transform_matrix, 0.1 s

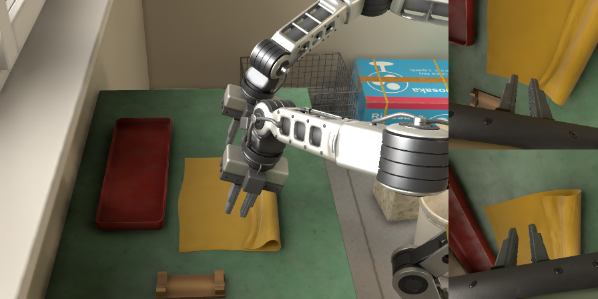R 592 -27 853, 29 5 -95, -94 -16 -30, 18. L 559 171 854, 29 5 -96, -94 -16 -29, 18. Base. Camera 440 992 1631, 14 -78 -61, -99 -17 0
right matrix: 0.162 -0.942 0.295 0.592 -0.987 -0.155 0.047 -0.027 0.002 -0.299 -0.954 0.853; gripper: 0.018
left matrix: 0.166 -0.944 0.286 0.559 -0.986 -0.159 0.048 0.171 0.000 -0.290 -0.957 0.854; gripper: 0.018
base: 0.000 0.000 0.000

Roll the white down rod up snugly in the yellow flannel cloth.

right matrix: 0.162 -0.949 0.270 0.588 -0.987 -0.156 0.042 -0.041 0.002 -0.274 -0.962 0.856
left matrix: 0.165 -0.908 0.385 0.556 -0.986 -0.155 0.057 0.162 0.008 -0.389 -0.921 0.861; gripper: 0.058
